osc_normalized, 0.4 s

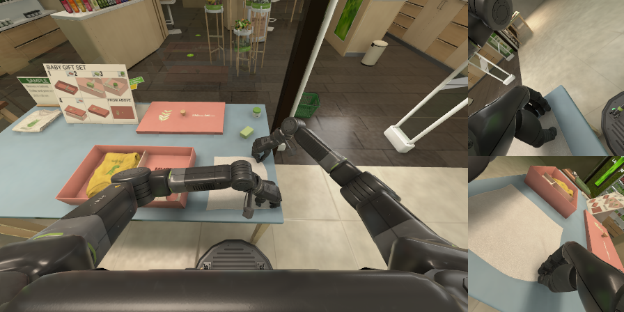R 502 -120 16, 0 0 -100, 2 100 0, 0, tips 15 38 126, 23 52 126, 3 48 125, -12 47 122, -27 49 109. L 288 -125 15, 0 1 -100, 2 100 1, 32, tips 15 -23 125, 21 -69 125, 4 -70 125, -13 -71 122, -28 -73 109. Base. Head 0 52. Camera 74 0 615, 60 0 -80, 0 -100 0

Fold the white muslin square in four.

[0.000, 0.000, 0.000, 0.000, 0.000, 0.000, 1.00, 0.000, 0.000, 0.000, 0.000, 0.000, 0.000, 0.000, 0.000, 0.000, 0.000, 0.000, 0.000, 0.000, 0.000, 0.000, 0.000, -0.003, -0.003, 0.000, 0.000, 0.000, 0.41, 0.000, -0.023, 0.000, -0.008, 0.015, 0.003, 0.000, 0.023, 0.002, 0.001, 0.033, -0.001, -0.003, 0.027, -0.002, 0.000, 0.000, 0.000, 0.000, 0.000]
